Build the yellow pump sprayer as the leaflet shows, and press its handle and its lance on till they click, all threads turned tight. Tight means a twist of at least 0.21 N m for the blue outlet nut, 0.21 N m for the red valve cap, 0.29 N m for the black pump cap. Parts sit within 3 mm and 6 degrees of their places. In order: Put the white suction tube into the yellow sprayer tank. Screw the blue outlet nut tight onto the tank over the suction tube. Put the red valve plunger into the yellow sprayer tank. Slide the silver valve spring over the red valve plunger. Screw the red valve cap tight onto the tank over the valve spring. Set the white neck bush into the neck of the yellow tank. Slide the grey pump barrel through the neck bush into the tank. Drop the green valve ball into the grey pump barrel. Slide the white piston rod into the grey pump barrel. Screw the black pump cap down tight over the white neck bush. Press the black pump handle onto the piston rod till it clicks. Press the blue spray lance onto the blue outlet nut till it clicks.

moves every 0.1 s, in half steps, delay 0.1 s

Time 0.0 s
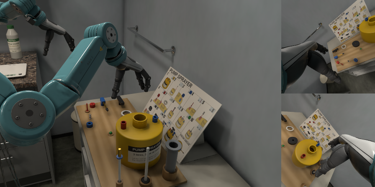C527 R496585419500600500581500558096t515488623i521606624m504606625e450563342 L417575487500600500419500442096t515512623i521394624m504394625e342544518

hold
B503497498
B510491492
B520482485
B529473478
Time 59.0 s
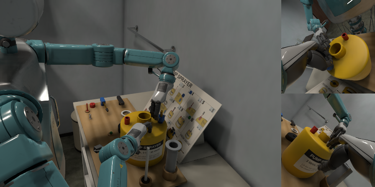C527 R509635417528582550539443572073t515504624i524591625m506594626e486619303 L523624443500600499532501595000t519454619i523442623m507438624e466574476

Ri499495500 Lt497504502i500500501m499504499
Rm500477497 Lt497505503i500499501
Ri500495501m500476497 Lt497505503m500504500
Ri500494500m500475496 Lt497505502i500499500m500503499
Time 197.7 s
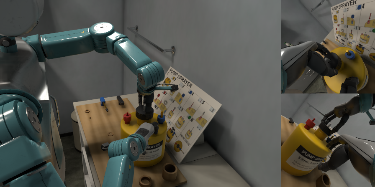C527 R515635415526584547541446574071t515505625i524590625m506592625e483622304 L511616440500600500519500402063t516491625i524413626m506413625e469554467

Rm500496501
Ri500498500
Rm500495501 Lt500480498
Ri501498500m500494501 L502502499498508501500
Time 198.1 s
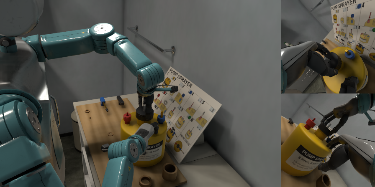C527 R515635416526584548540445573072t515505625i523590625m506592625e482622304 L511617440500600500519500402063t516491625i524413626m506413625e469554467

Rm500493501 L502502499498546501500e490466514
R501516502 L500502500500586500500
Rm500493501 L498502501500604500500
Ri500498501 L501504502498608501500
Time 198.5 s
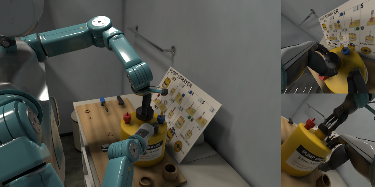C527 R515635416526584548540445573071t515505625i524590625m506592625e482623304 L511617440501600500477500403063t516491625i524413626m506413625e466549471

Rm500492501 L501504502500608500500
Rm501491501 L500502500500608500500
L501502502498608501500e444494578
Ri500498500 L501504502498608501500
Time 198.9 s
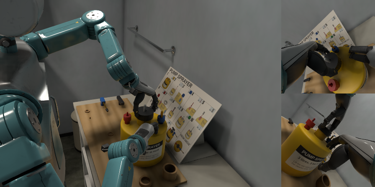C527 R515635416527584548540445573070t515505625i524589626m507591625e482622304 L511617440500600500409500458063t515491624i523413626m506413625e454546491

Rm500491500 L501504502500608500500
L501504502500604500500e448502552
Rm500490500 L501504502498590501500
L501504502498576501500
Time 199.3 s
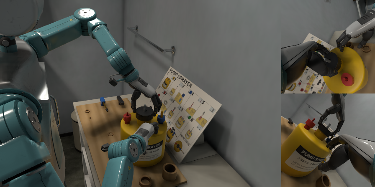C527 R515635416527583548540445573070t515505625i524589626m506591625e482622304 L510617440500600501403500524063t515491624i523413626m506413625e445546501

L501504502498570501500
Rm500490500 L503504501499566503500e499538513
Rm500489500 L503504501499566503500e504570514
L503502501498568501500e512582507
